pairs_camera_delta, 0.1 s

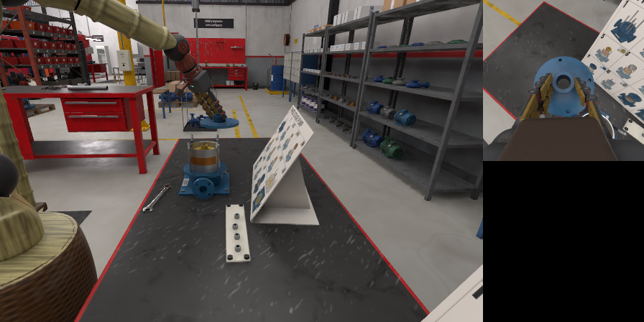R -92 -182 1025, 41 63 66, 68 28 -68, 49. Camera 435, 1 -93 -36

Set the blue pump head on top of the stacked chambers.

position x=-17 y=+6 z=-57 rotation rx=+0.2 ry=+0.3 rz=-0.3 grip=-9
